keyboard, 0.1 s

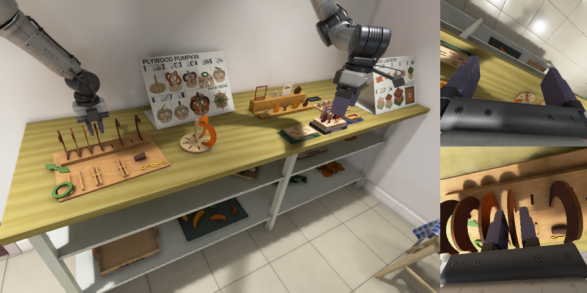R -401 457 690, 0 100 0, 84 0 55, 21. L 386 275 623, 1 100 -6, -65 -4 -76, 94. Base. Camera 555, 4 59 81, 100 -7 0

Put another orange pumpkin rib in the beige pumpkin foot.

-
